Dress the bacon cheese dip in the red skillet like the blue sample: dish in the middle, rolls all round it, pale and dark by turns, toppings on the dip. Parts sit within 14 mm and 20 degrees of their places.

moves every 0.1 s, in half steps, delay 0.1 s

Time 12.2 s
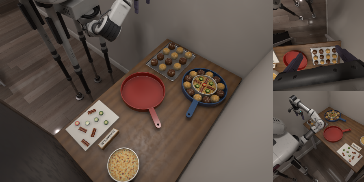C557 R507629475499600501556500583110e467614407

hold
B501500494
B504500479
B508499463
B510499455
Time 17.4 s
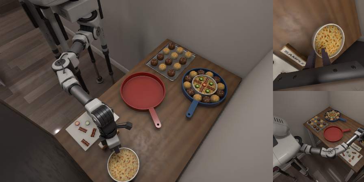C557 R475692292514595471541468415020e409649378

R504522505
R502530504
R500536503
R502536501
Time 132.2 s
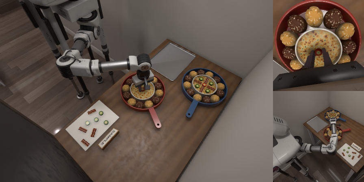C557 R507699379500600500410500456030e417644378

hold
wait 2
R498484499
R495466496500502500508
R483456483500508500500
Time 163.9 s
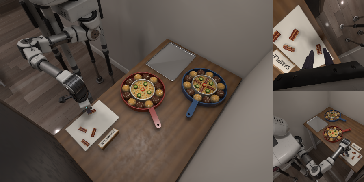C557 R433695345500600500452500588030e363640404

hold
R500508500
R500518500500502500500
R501530498500504500500e498522496
R503538500501504498500
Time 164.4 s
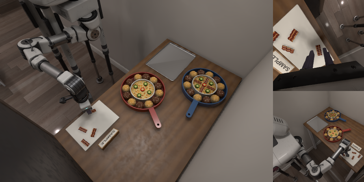C557 R432698345500600500453500588030e363641403

R502536501
R500526500
R500512500
hold
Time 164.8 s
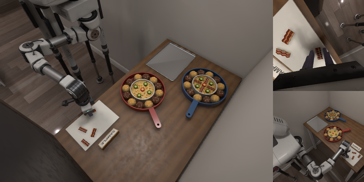C557 R433704345501600500454500589030e363645403

hold
R500500500499500502487
hold
R500500500500500500500
hold
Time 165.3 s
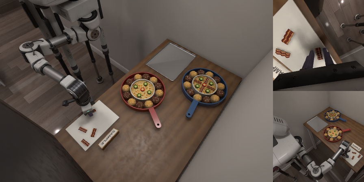C557 R433704345500600500454500589030e363645403

hold
hold
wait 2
R500484500
R502466501500498500500
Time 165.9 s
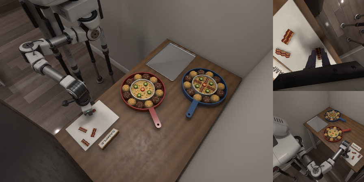C557 R433704345500600500454500589017e363645403

R510446503500486500500
R524438508500472500500
R545446513500462500500
R561462518502462501500
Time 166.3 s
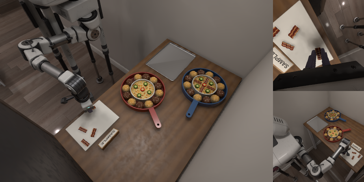C557 R435695346500600500446500584017e364640402

R573480519500462500500
R576492521500462500500
R578498522500462500500
R578500522500462500500
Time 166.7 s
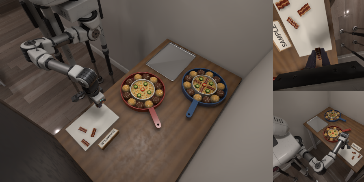C557 R451689351500600500422500563017e374638395

R576500521500462500500
R576500521500462500500
R577500519500464500500
R579500521500464500500e558510468
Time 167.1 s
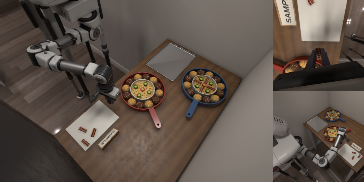C557 R465689354500600500410500543017e382638390

R578500522500462500500
R576502521501462498500
R576504521500462500500
R576506521498464499500
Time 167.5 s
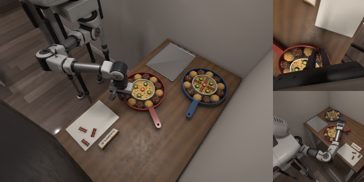C557 R481689359500600500401500517017e395639384

R578506522498464499500
R576508521500462500500
R576512521500462500500
R573514519500464500500
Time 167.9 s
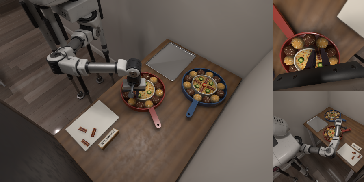C557 R497691363500600500401500490017e409640379

R560512516500472500500
R543508512501482498500
R522504507500492497500
hold
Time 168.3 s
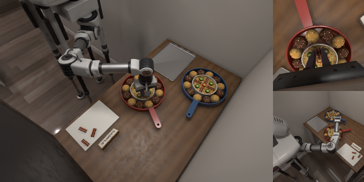C557 R510693367500600500405500470017e420642378

hold
R500498500500500500500
hold
R500500500
hold
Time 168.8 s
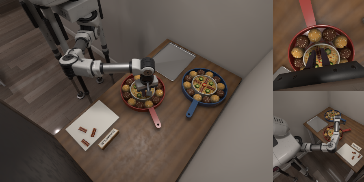C557 R511693367501600500405500468017e421642378

hold
R500510500
R500522500
R500528500
R498526499499500502505
R500516500
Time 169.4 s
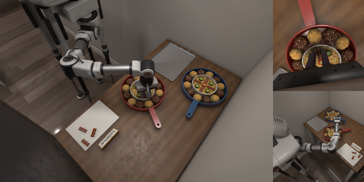C557 R511697367500600500405500469017e421643377

hold
hold
hold
hold
R498484499
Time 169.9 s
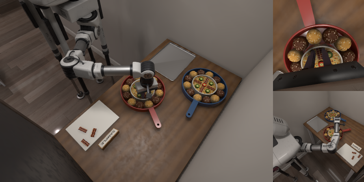C557 R511699367500600500405500468022e421644377

R495466496500500500507
R478456486500506500500
R458458472500512500500
R433470453500516500500
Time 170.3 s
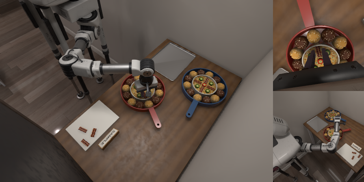C557 R509693366500600500405500470022e420641378

R413484439501518498500
R404496432502520501500e427510511
R402500431502522501500
R404502432500522500500
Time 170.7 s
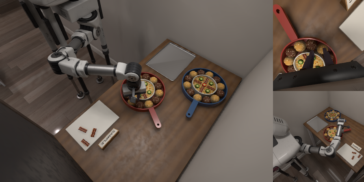C557 R493689354500600500402500482029e406640380

R404500432500522500500
R404500432499520502500
R404502432499520502500
R404508432500520500500
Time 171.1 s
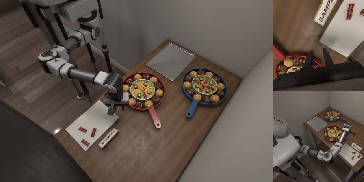C557 R473689340500600500400500498029e394641383

R404514432500522500500
R407520434500520500500
R413522439499520502500
R434520452499514502500
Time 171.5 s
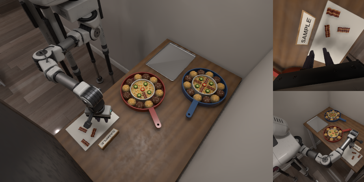C557 R453692326500600501401500513029e386643386

R456516468499508502500
R479508485500504500500
hold
hold
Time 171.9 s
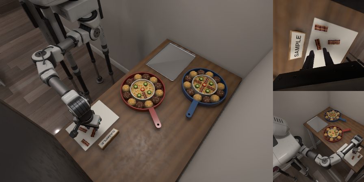C557 R442695319500600500402500520029e384645387

hold
hold
R498508499
R498516499
R497530500
